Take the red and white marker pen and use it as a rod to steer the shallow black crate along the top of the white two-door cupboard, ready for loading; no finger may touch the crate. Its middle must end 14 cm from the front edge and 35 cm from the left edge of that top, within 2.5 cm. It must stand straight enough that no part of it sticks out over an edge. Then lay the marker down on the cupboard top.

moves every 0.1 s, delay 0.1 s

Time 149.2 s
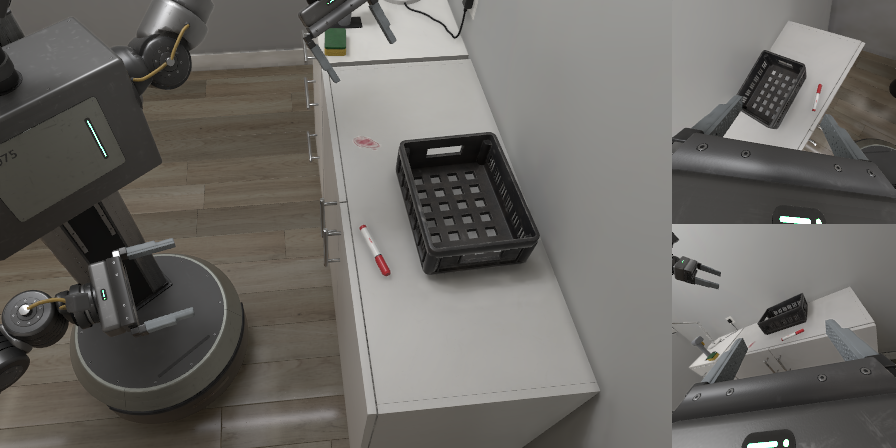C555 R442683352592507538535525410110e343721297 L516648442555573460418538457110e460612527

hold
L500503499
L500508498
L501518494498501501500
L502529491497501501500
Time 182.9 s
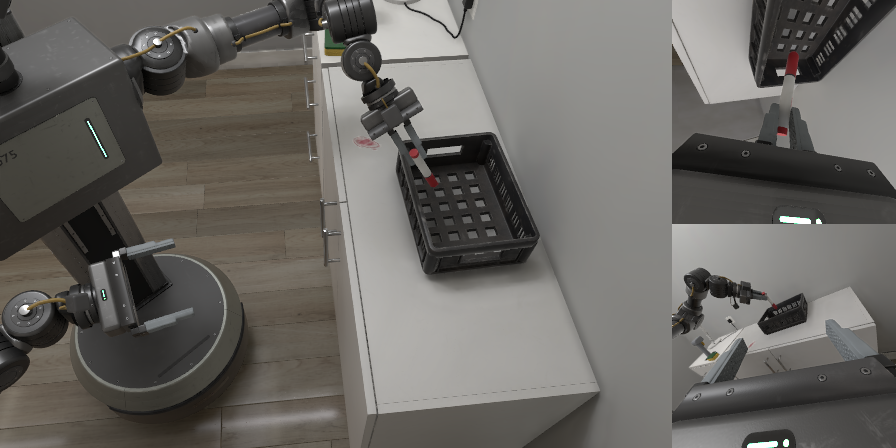C555 R442683352592507538535525410110e343721297 L545689422555567450584459536016e496663511

L522495526477465519500
L520497525480471516500
L516499520486481510500
L511500515493490505500
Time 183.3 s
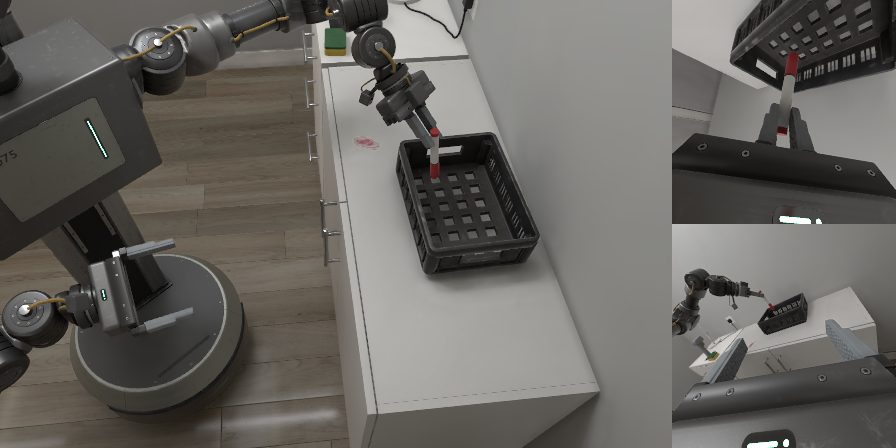C555 R442683352592507538535525410110e343721297 L554687432559567455563496577016e493661515

L506500508498496501500
L502500503
hold
hold
hold
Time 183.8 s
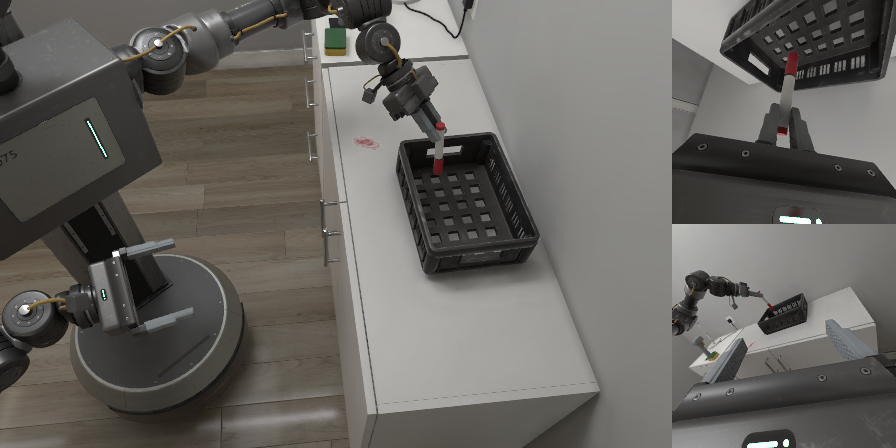C555 R442683352592507538535525410110e343721297 L556687435561567456559500581016e491660518

L500503500
L500508500
L499518500
L499526500
L498535500500502501500
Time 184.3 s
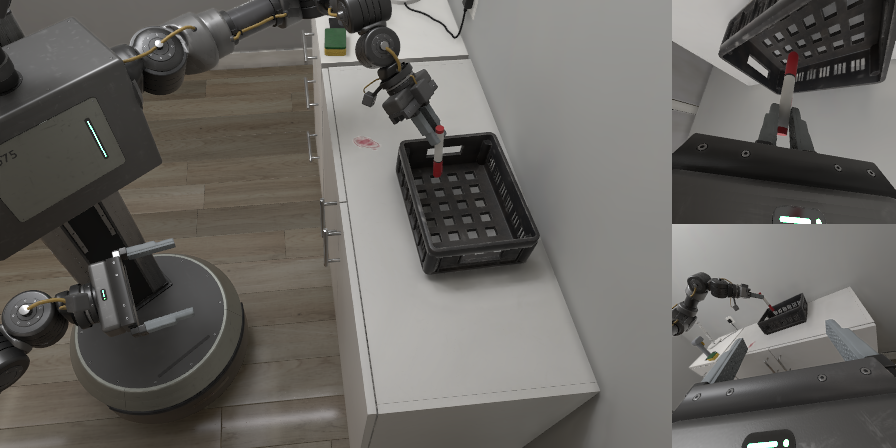C555 R442683352592507538535525410110e343721297 L556691435561567457559500581016e490659519

L497540500500503501500
L491539499500504501500
L486532498500504501500
L481519497500503501500
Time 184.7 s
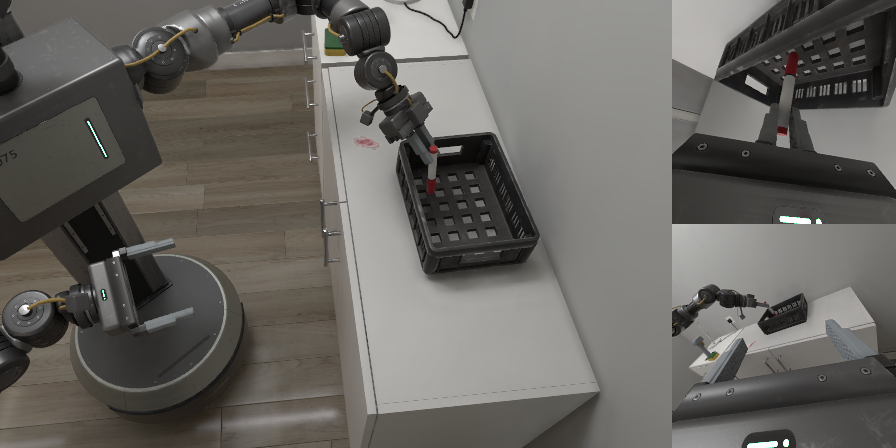C555 R443683352592507538535525410110e343721297 L555706435558568455561500579016e487658522

L480508497500503501500
L477502495501504501500
L475499493501506500500e496498505
L470499490500508501500e496500505
